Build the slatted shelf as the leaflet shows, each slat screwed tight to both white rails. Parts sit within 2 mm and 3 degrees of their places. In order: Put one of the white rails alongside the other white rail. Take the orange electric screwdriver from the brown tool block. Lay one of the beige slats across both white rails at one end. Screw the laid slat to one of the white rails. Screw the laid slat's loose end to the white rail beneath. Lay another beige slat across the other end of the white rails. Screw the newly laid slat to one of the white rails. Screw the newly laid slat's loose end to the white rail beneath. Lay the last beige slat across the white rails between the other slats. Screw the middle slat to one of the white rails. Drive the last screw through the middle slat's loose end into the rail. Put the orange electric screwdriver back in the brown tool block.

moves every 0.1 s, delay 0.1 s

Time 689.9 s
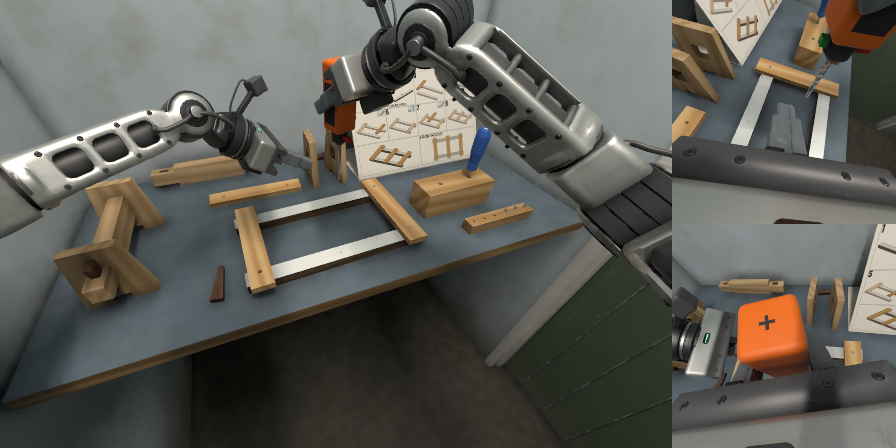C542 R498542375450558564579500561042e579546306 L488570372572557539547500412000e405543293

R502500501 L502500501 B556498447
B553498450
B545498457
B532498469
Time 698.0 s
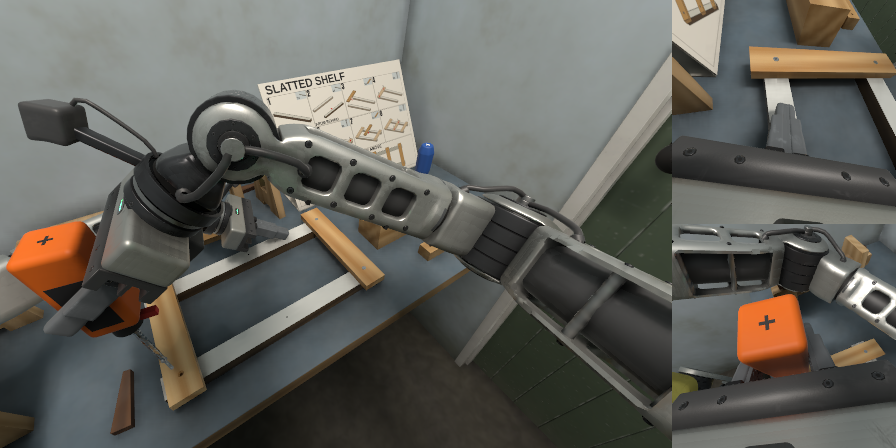C542 R439556286425558469462500592042e546555306 L474606360579556525531500405000e400562282

R501507501
hold
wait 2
R500501500
R500503501
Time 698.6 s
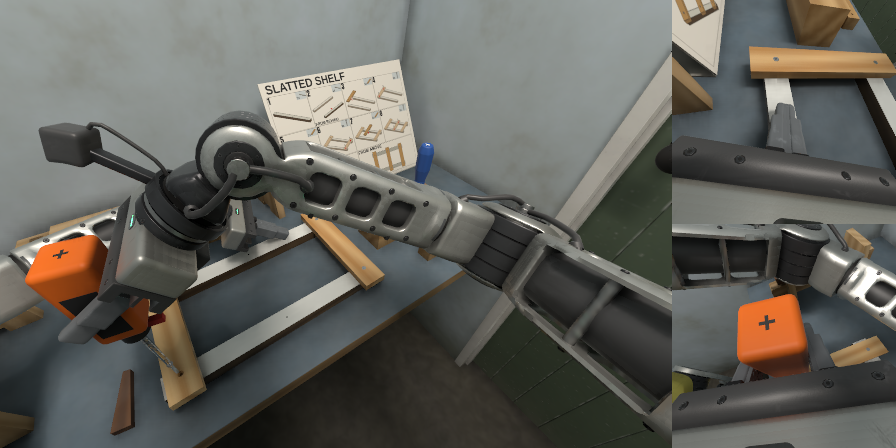C542 R440559287425558469462500592042e547557306 L474606360579556525531500405000e400562282

R500506501
R500508501
R500508500
R500507500
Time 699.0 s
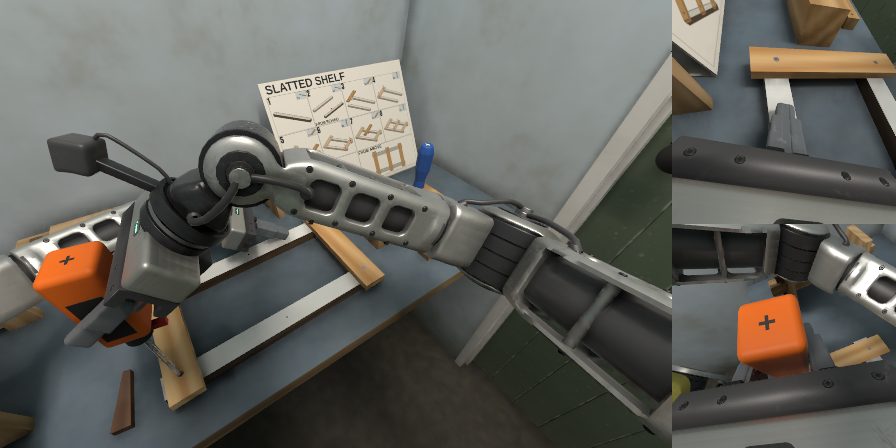C542 R439561287425558469462500592042e547559305 L474606360579556525531500405000e400562282

R501506501
R501504501
R500503500
R500502500
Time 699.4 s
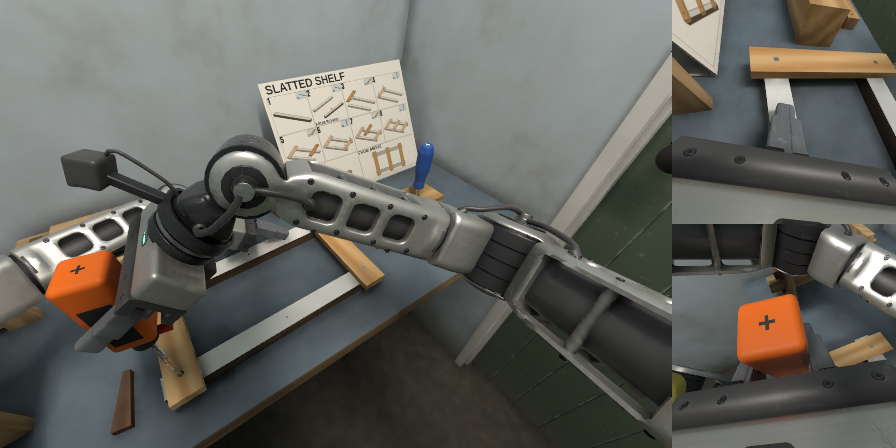C542 R440565287425558469462500592042e548560305 L474606360579556525531500405000e400562282

hold
R501502501
hold
hold
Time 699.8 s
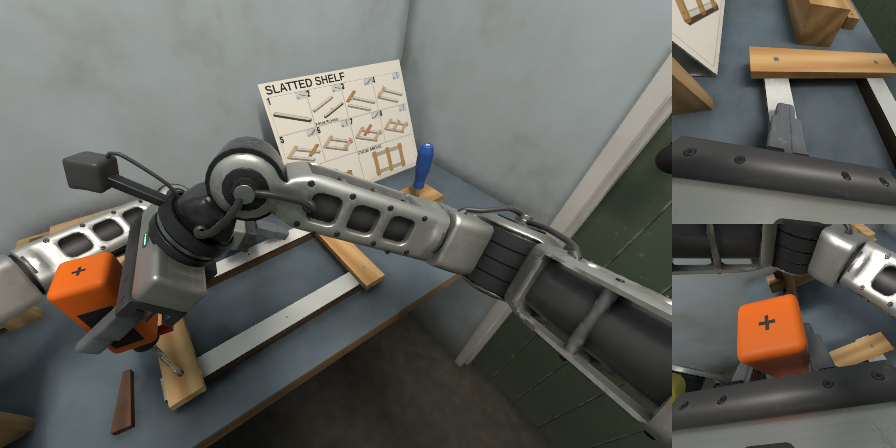C542 R439565287425558469462500592042e548560305 L474606360579556526531500405000e400562282

hold
hold
R500503500
R500504500
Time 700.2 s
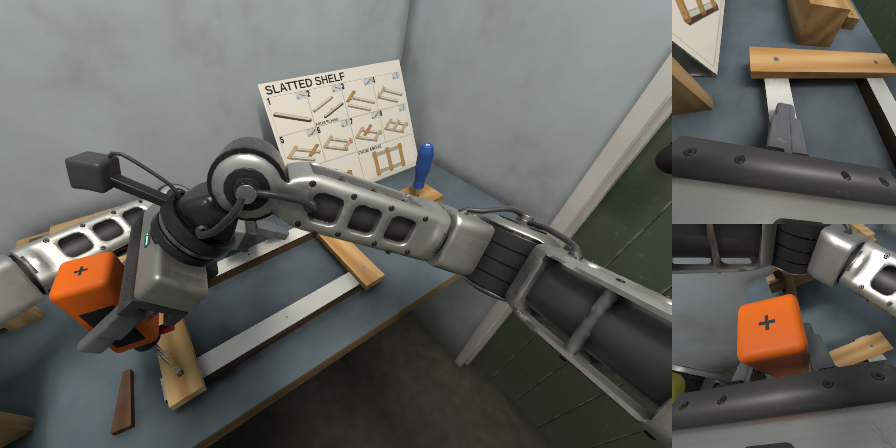C542 R440565287425558469461500592042e548560305 L474606360579556526531500405000e400562282

R500504501 L499504499
R500505501
hold
R500506501
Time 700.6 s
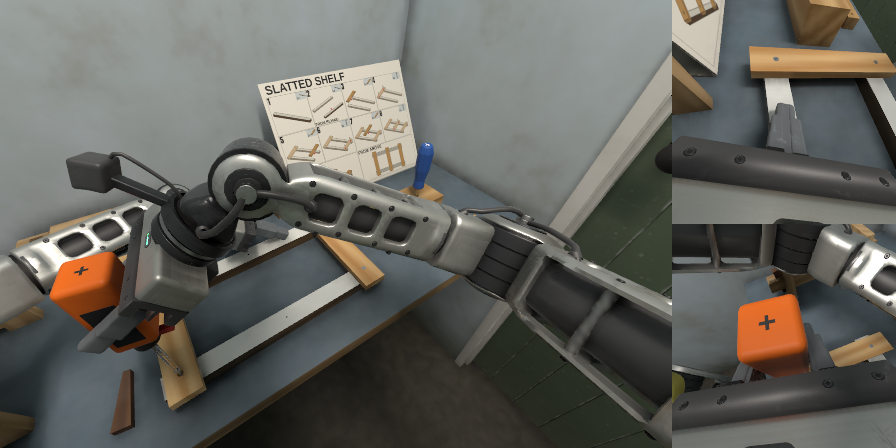C542 R440565287424557469461500592042e548561305 L474606360578556525531500405000e400562282

R500507501
R500508501
R500508501
R500509501
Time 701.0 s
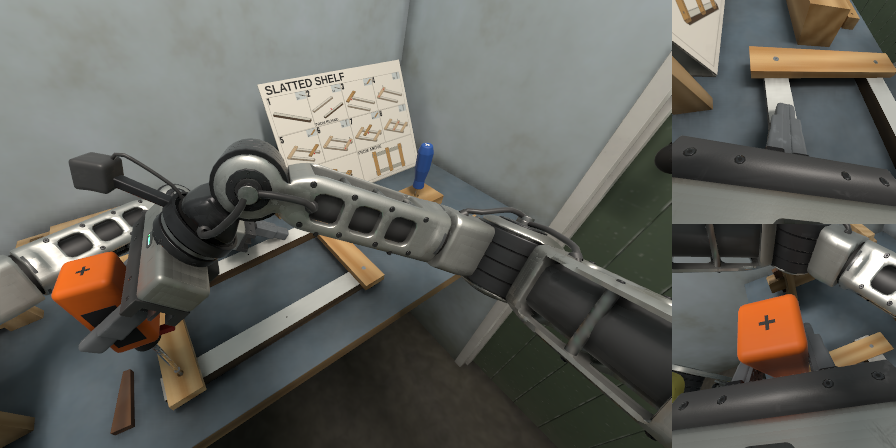C542 R440565287424557468461500592042e548561305 L474606360578557525531500405000e400562282

R500510501
R500510501
R500510501
R500510501
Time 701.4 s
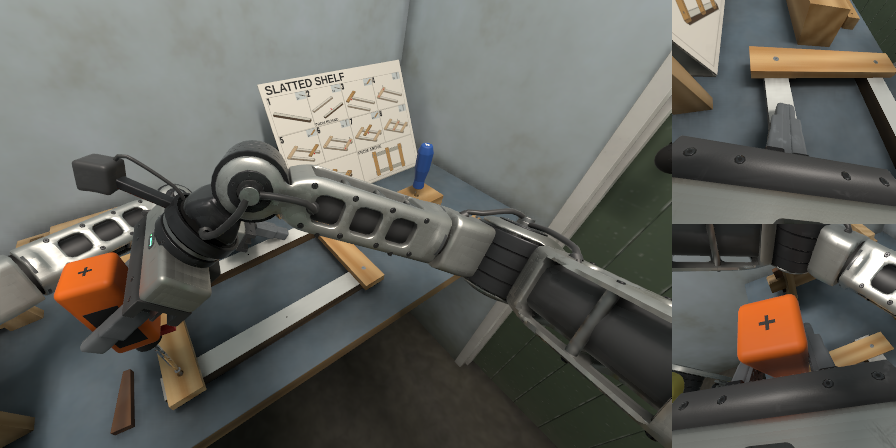C542 R440565287424557468461499592042e548561305 L474606360578557525531500405000e400562282

hold
hold
hold
R500509502
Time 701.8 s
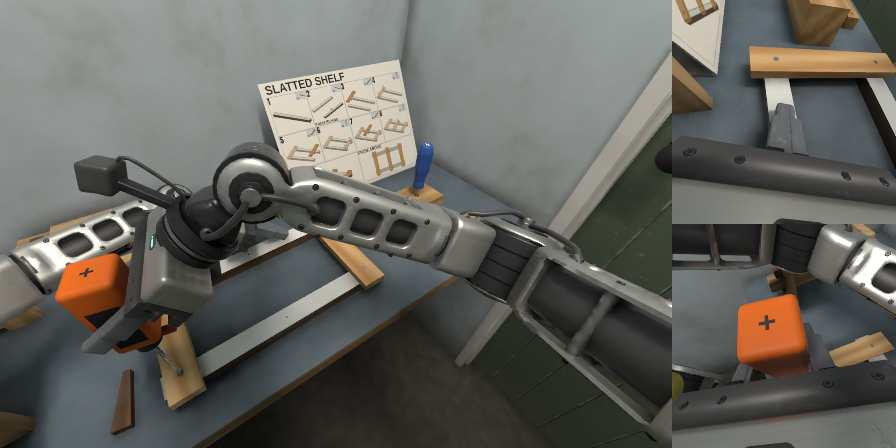C542 R440566287424557468461499592042e549561304 L474606360578556525531500405000e400562282

hold
hold
R500511501
R500514501
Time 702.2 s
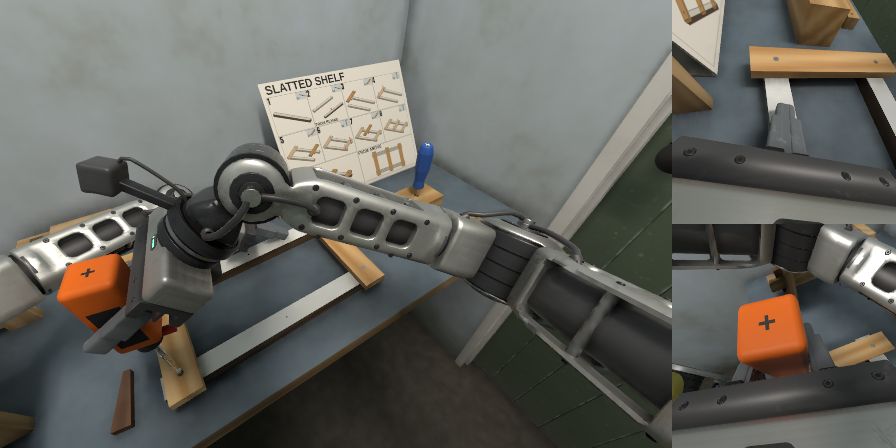C542 R440566287424557468461500592042e549562304 L474606360578556525531500405000e400562282

R500515502
R500516502
R500516502 L500504500
R500516502
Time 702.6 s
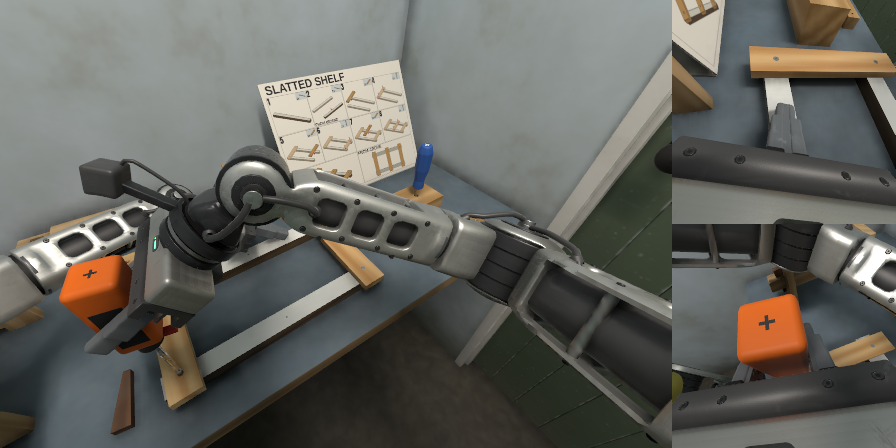C542 R440566287424556468461499592042e549562304 L473606360578557526531500405000e400562282

R500516502
hold
R499516502
R499516502
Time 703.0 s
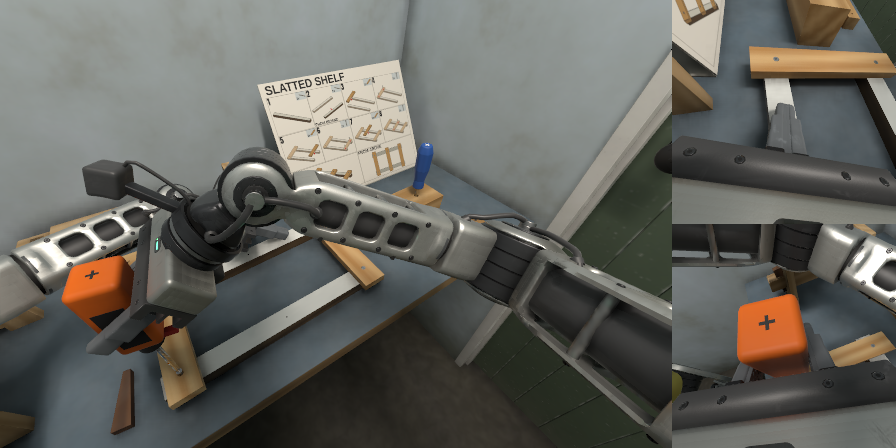C542 R440567287424556468461499592042e549562304 L474606360578557526531500405000e400562282

hold
R500516502
R500516502
hold
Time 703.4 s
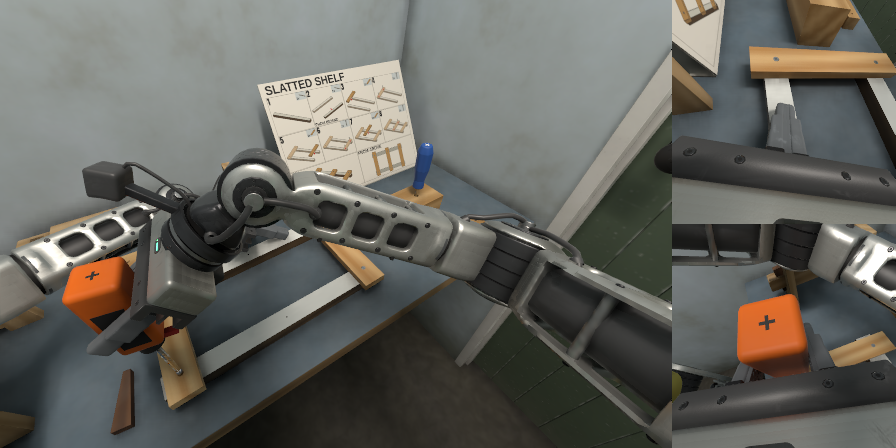C542 R440567287424556468461499592042e549562304 L474606360578557525531500405000e400562282

R499516502
R499516502
R499516502
R500516502
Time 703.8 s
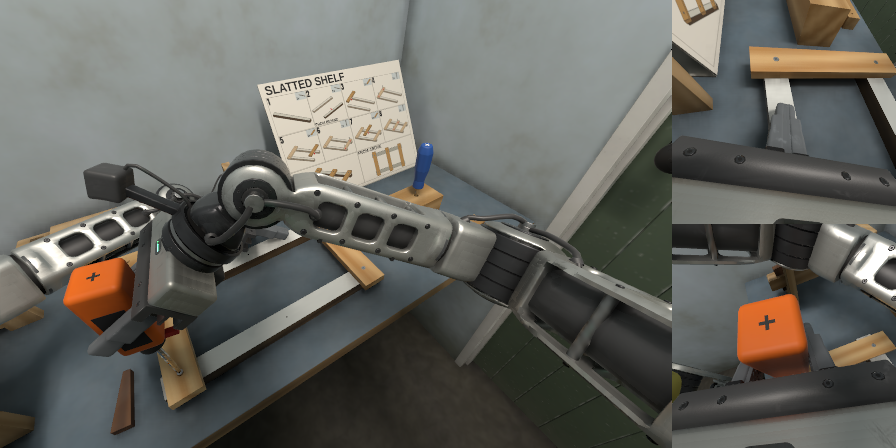C542 R440567287424556468460499592042e549563304 L474606360578557525531500405000e400562282

R500516502
hold
R499516502
R499516502
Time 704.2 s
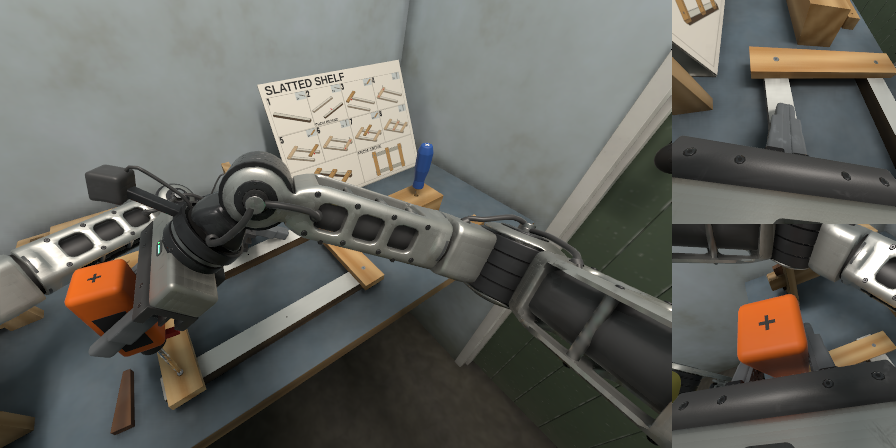C542 R440568287424556468460499592042e549563304 L474606360578557525531500405000e400562282

R499517502
hold
hold
hold
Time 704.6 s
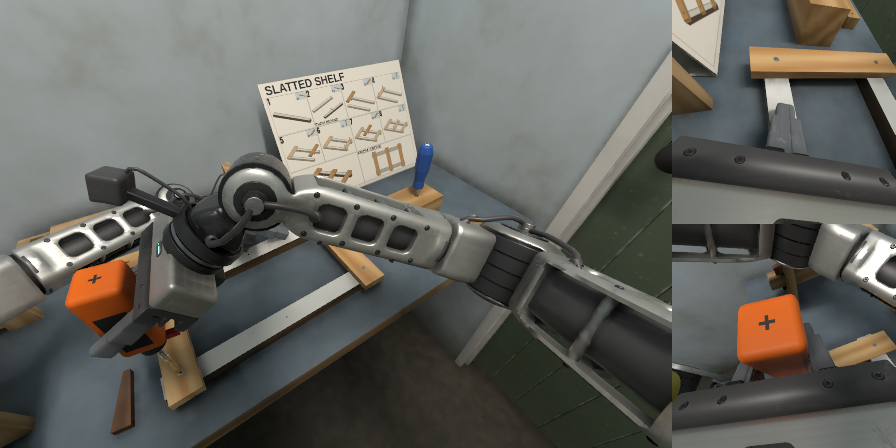C542 R440568287424556468460499592042e549563304 L474606360578557526531500405000e400562282

hold
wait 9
R499512502
R498508501
R497504501
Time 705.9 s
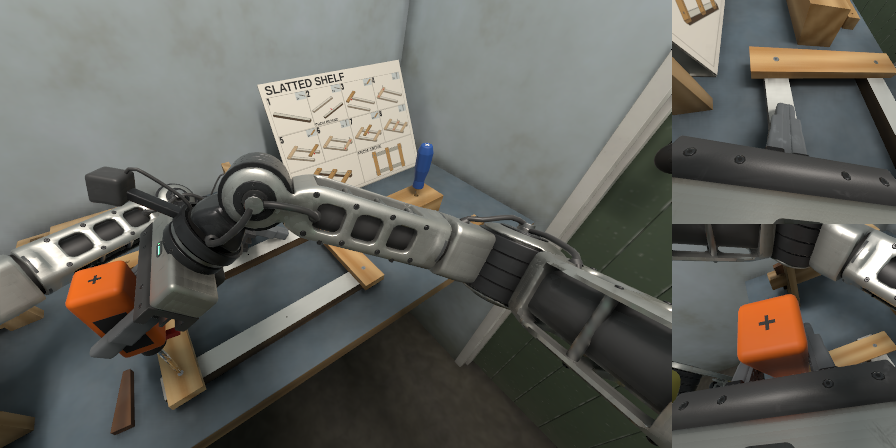C542 R440568287424556467460499591042e549563304 L474606360578557525531500405000e400562282

R497500500
R498491500
R501480500 L499502499
R507469505500503500500 L500495499
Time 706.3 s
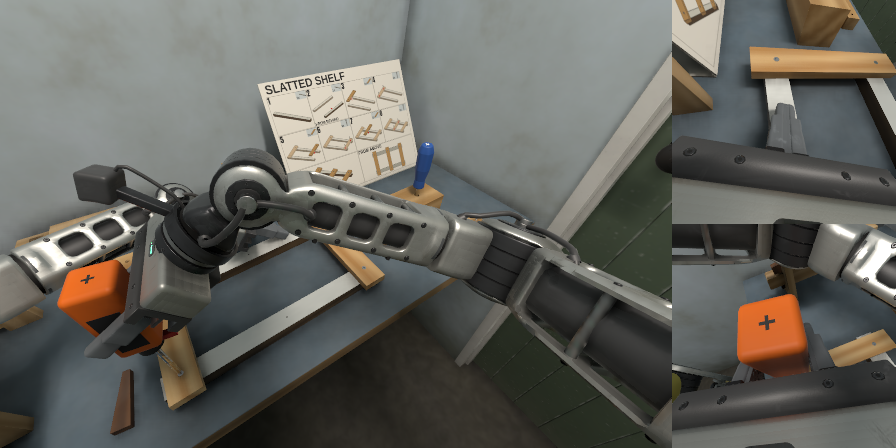C542 R440568287425558469461500592042e548561304 L474606360579556525531500405000e400562282

R514466511500507500500 L498486498500500501540
R526467519500510501500 L488481493500498502540
R536472524500511501500 L475485487499495504540
R541479528500512500500e537495500 L461494486499493506534e470481478
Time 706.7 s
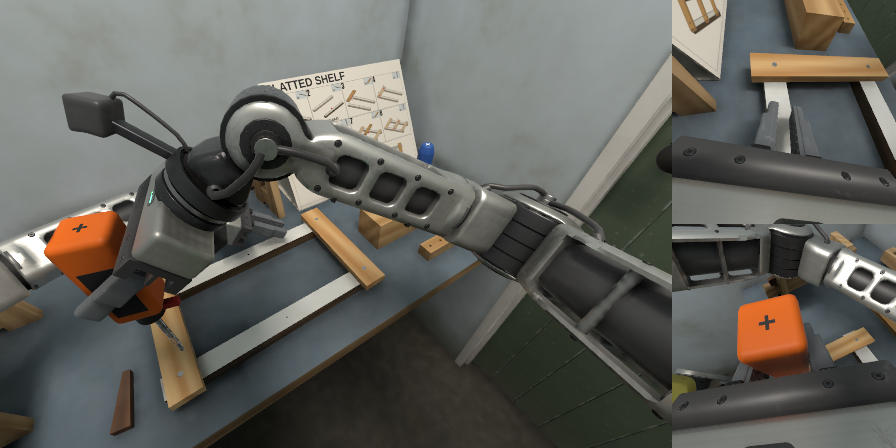C542 R446553291422558476470500595042e553554307 L472601358577558526532500405031e397559280

R543484530500512500500 L451501488499491507500
R544488531500512500500 L445503491498490508500
R545491531500513500500 L445501495498490508500
R546493531500514500500 L446495499498491507500
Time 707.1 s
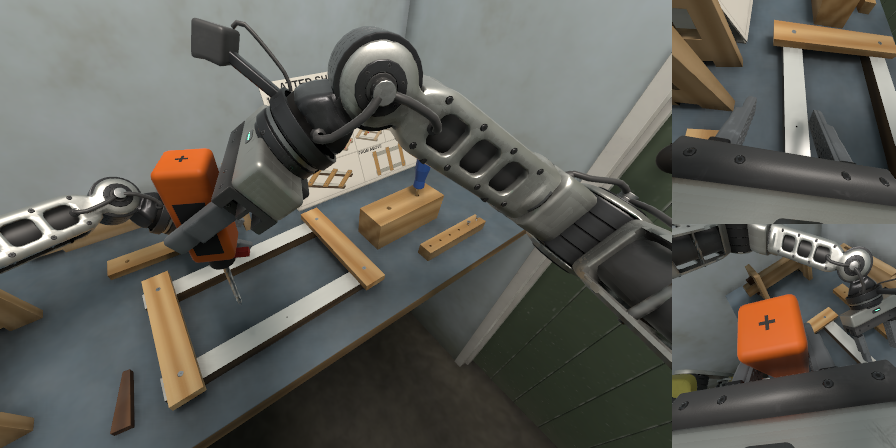C542 R462546302419558489486500599042e570552306 L455600354569565533542502409065e384551270

R546494532500514500500 L447490501498492505500
R546495532500514499500 L450483505498495502500
R546496532500515499500 L454479507498498500500
R547497532500515500500 L461485509498500498500
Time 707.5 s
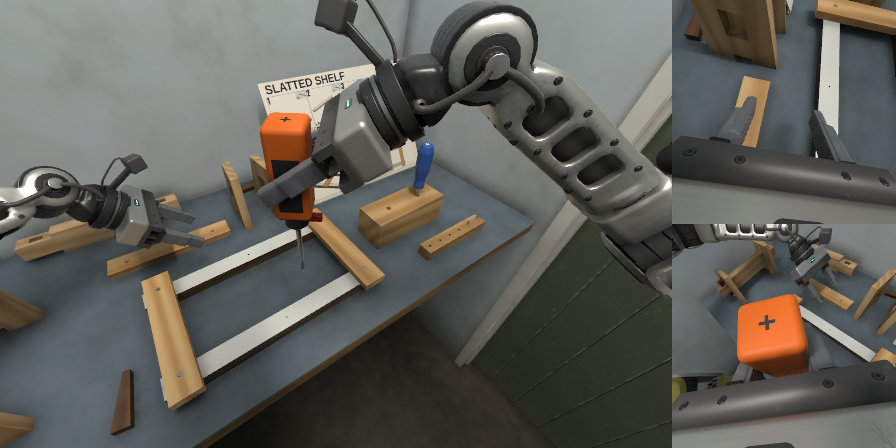C542 R482543316418558506507500600042e588551300 L431597353558571539553504415065e379546263

R547498531500515500500 L468496510499501497500
R547499532500515500500 L482510507499502498500
R547500532500515500500 L494521503
R547501532500515500500 L500521502
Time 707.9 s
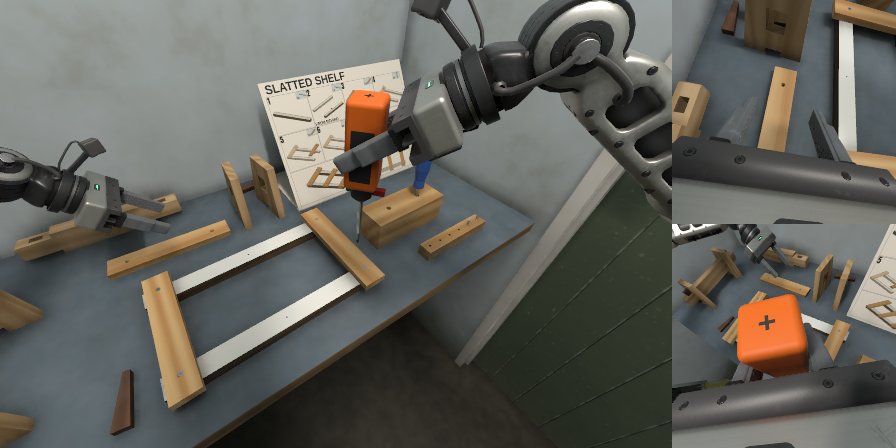C542 R505542331423558526532500595042e602550291 L415593358560570537552500415065e380546265

R547501531500515500500 L502515501
R547502531500515500500 L502508501
R548504531500514500500 L501503500
R548504531500514500500
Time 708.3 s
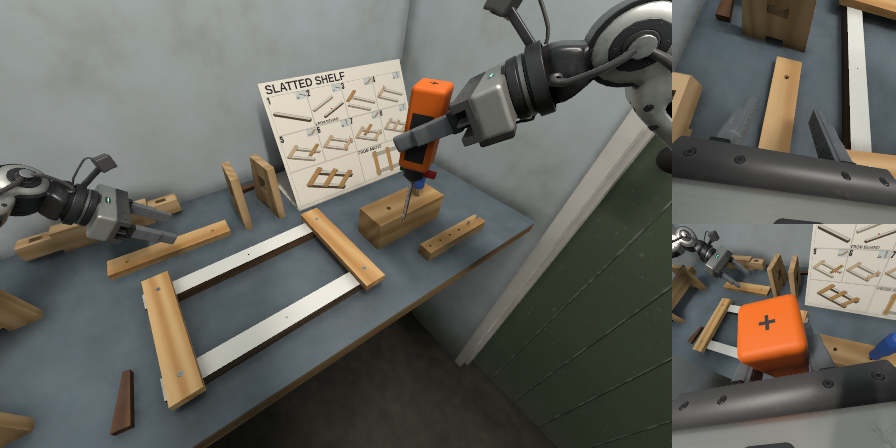C542 R526543345430558542552500585042e611548282 L415600358560571537552500415065e382549267

R548506530500514499500
R547507530500513499500
R547510530500513500500
R546514529500513500500
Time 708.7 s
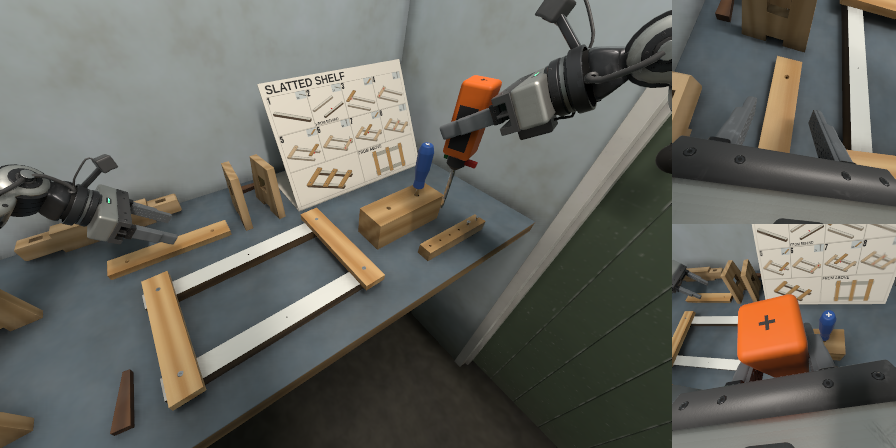C542 R547545358440558555568500573042e616547275 L415600358560571537552500415065e382549267

R544517527500512500500
R538521523500511500500
R531524519500509500500
R519526512500507499500
